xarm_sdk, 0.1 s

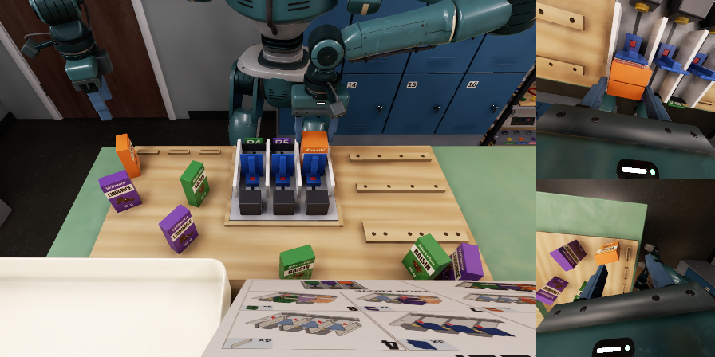R 422 -316 1032, -1 -1 -100, -86 -50 1, 67. L 357 147 965, 1 1 -100, 21 -98 0, 62. Base. Camera 903 164 1447, -63 -15 -76, -21 98 -1
right.set_servo_cartesian([421.7, -316.4, 1032.1, 179.3, -0.2, -59.8])
right.set_gripper_position(517)
left.set_servo_cartesian([357.3, 147.4, 965.1, -179.8, -0.7, 11.9])
left.set_gripper_position(479)
base.move(0.0, 0.0, 0.0)

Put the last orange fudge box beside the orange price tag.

right.set_servo_cartesian([450.9, -293.9, 1007.4, 179.7, 0.1, -59.8])
left.set_servo_cartesian([357.4, 147.9, 973.0, -179.8, -0.6, 11.9])
left.set_gripper_position(542)
base.move(-0.1, 0.0, 0.0)
